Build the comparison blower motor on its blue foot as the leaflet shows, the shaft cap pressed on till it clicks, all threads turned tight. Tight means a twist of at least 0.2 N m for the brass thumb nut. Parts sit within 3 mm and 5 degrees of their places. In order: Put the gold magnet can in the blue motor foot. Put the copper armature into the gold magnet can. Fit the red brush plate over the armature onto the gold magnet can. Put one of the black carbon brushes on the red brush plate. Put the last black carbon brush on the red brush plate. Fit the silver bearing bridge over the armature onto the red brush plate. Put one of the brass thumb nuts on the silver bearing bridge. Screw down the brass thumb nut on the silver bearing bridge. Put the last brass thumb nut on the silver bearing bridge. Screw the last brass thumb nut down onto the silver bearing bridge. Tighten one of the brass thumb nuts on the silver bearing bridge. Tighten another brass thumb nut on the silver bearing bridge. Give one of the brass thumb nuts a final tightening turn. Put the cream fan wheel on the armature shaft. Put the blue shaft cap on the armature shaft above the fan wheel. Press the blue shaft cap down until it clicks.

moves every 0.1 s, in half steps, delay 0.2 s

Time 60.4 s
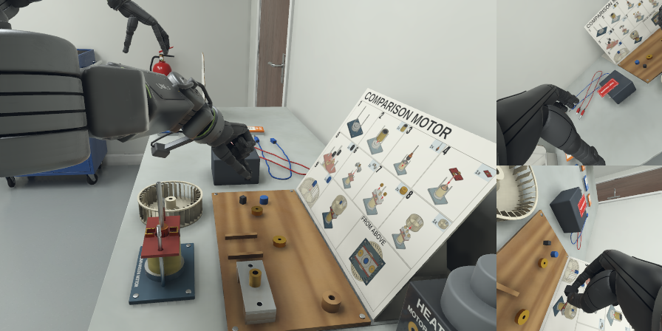C523 R502567400562578491515500599002t513528604i514547606m505537553r492535548l482533543e461517311 L437525489500600500401500484081t513510603i518411604m503410605r489410602l476412586e341499492

R417414433499488502500r500501499l500501500
R417414431499488502500
R417414433499488502500
R419414433499490502500
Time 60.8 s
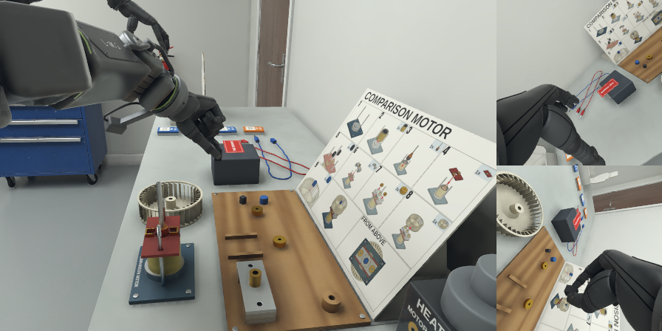C523 R489553390562578495508499600002t513528604i514547606m505538553r491535547l482534543e456507296 L437525489500600500401500484081t513510603i518411604m503410605r489410602l476412586e341499492

R417416433499488502500
R416434430500486500500e438474421
R416464430498484499500
R434520445497484501500
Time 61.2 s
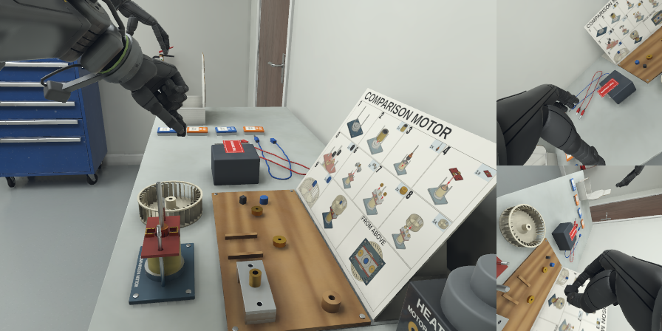C523 R475539379562579500501499600002t513528604i514547606m505538553r491536547l482535543e447501283 L437525489500600500401500484081t513510603i518411604m503410605r489410602l476412586e341499492

R457572463499484502500
R481612481499486502500
R492626491499486502500
R495624496500488500500e515566494
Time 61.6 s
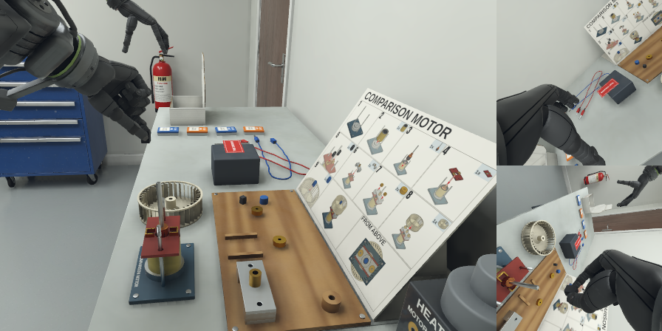C523 R466543371562578505492500600002t513528604i514547606m505538553r491536547l482535543e440502272 L436525489500600500401500484081t513510603i518411604m503410605r489410602l476412586e341499492

R495614496500490500500
R495594496
R495572496
R496544499
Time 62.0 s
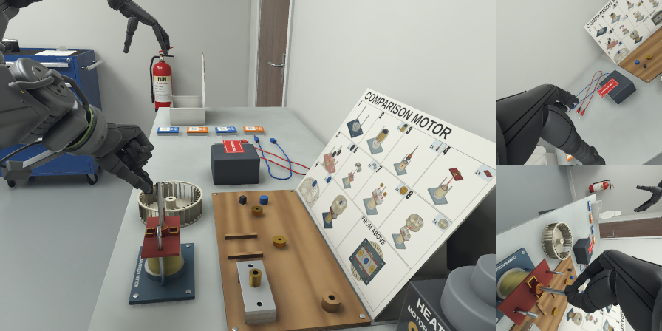C523 R465563371561579509486500599002t513528604i514547606m505538553r491536547l482535543e442514270 L437525489500600500401500484081t513510603i518411604m503410605r489410602l476412586e341499492

R498522499
hold
hold
hold
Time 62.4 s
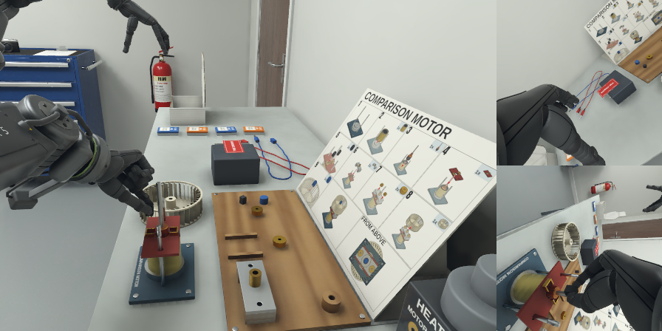C523 R465570371561579509485500599002t513528604i514547606m505538553r491536547l482535543e443520271 L437525489500600500401500484081t513510603i518411604m503410605r489410602l476412586e341499492

R498508499500498500500
R499520502500496500500
R499532502
R500536500
R498532499
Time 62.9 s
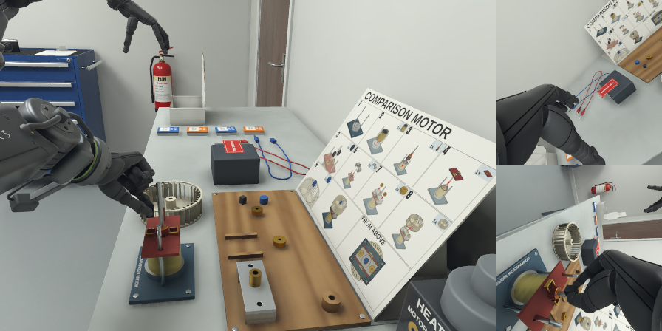C523 R465572371561579510484500599002t513528604i514547606m505538553r491536547l482535543e443521271 L437525489500600500401500484081t513510603i518411604m503410605r489410602l476412586e341499492

R499524497
R497518497
R499514497
R498510499
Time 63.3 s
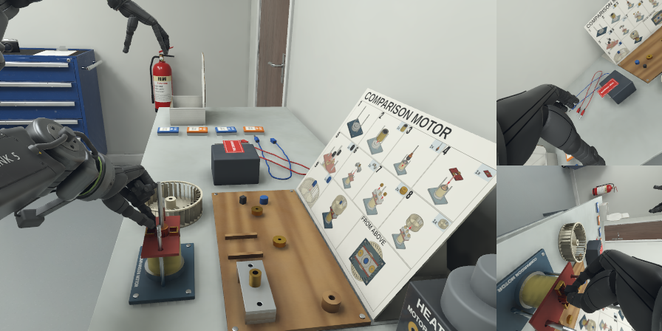C523 R465577371561579510483500599002t513528604i514547606m505538553r491536547l482535543e444525271 L437525489500600500401500484081t513510603i518411604m503410605r489410602l476412586e341499492

hold
hold
hold
hold
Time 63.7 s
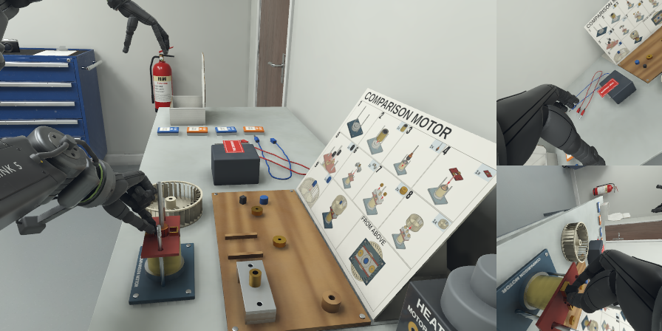C523 R465579371561579510483500599002t513528604i514547606m505538553r491536547l482535543e444526272 L437525489500600500401500484081t513510603i518411604m503410605r489410602l476412586e341499492

R497500497
R497502497
R497504497
R496504499
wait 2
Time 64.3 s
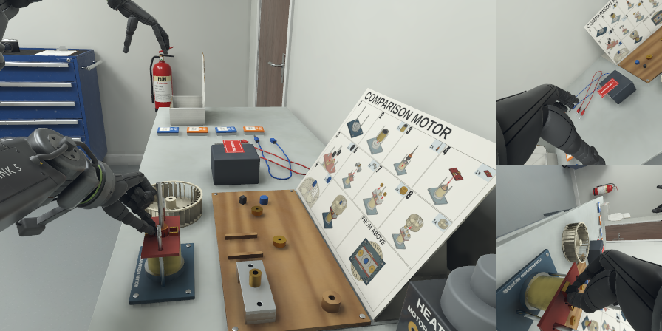C523 R465580371561579510483500599002t513528604i514547606m505538553r491536547l482535543e444526271 L437525489500600500401500484081t513510603i518411604m503410605r489410602l476412586e341499492

R499500497
hold
hold
Rt501505499i501495499
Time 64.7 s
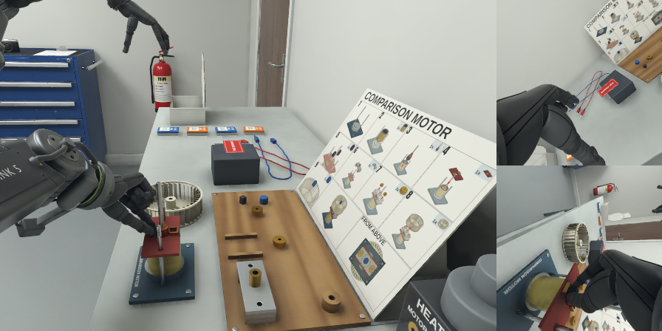C523 R465580371561579510483500599002t513528604i514547606m505538553r491536547l482535543e444527272 L437525489500600500401500484081t513510603i518411604m503410605r489410602l476412586e341499492

Rt500499500i500499500
Ri500501500
Rt500498500i500501500
Rt500498500i500502500
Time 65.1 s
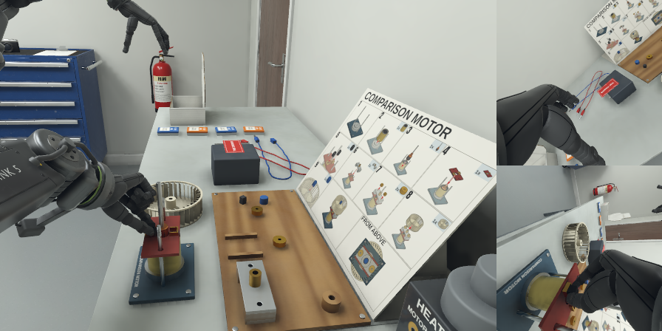C523 R465580371561579510483500599004t513526605i514548606m505538553r491536547l482535543e444527271 L437525489500600500401500484081t513510603i518411604m503410605r489410602l476412586e341499492

Rt500497500i499503500
Rt500495500i499509499m500499503r500500501l500500501
Rt500497500i499507499r500498505l500498505
Rt500499500m500499506r500499504l500499503
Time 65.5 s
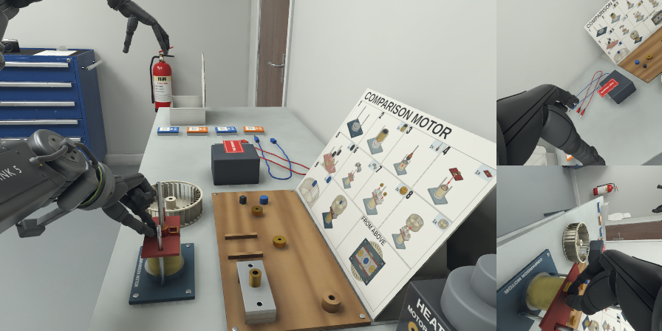C523 R465580371561579510483500599007t513524605i514550606m505538553r491536547l482535543e444527271 L437525489500600500401500484081t513510603i518411604m503410605r489410602l476412586e341499492

Rm500500504
R498486499r500500502l501499502
R498462499500502500500m500500502l501499503
R498432499500508506500e499448502
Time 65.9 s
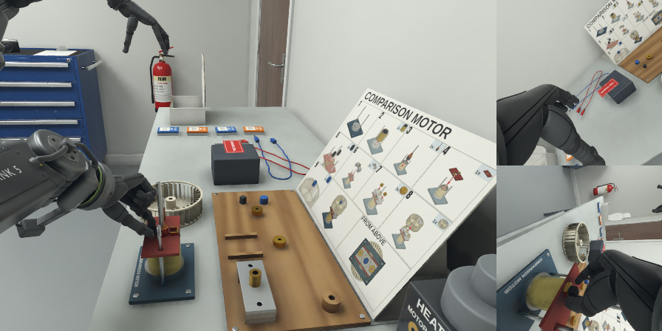C523 R465580371561579510483500599013t513522605i513557605m506537559r491535551l481534546e444527271 L437525489500600500401500484081t513510603i518411604m503410605r489410602l476412586e341499492

R500404500499518515500m500500502r500500502
R504394506499528523500m500500502l500500501
R510396516497534528500r500500502
R518416529498536531500m500500502
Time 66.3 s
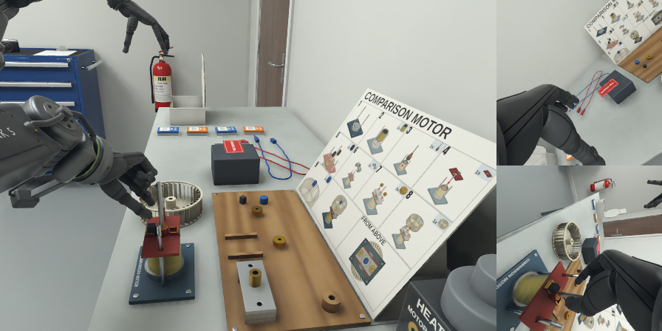C523 R465571371559581508487500599012t513522605i513557605m506536560r491534553l482532549e444520272 L437525489500600500401500484081t513510603i518411604m503410605r489410602l476412586e341499492

R527442545501536530500
R539476561503538530500
R551508576505538529500e549490594
R559532589507538530500e552506605
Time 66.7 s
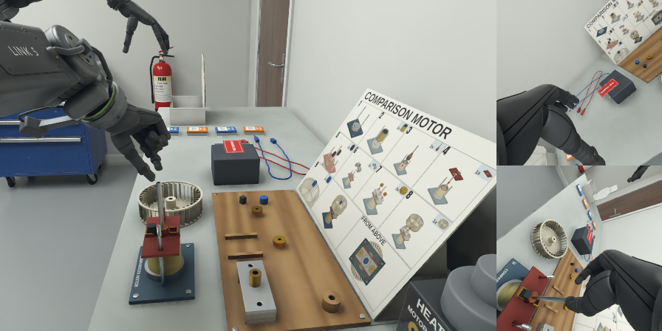C523 R468556376543590495510500600012t513522605i513557605m506536562r492534555l482532550e447509279 L437525489500600500401500484081t513510603i518411604m503410605r489410602l476412586e341499492

R564546595510538528500
R565552597512538529500
R567556598512538527500
R567556598515538526500
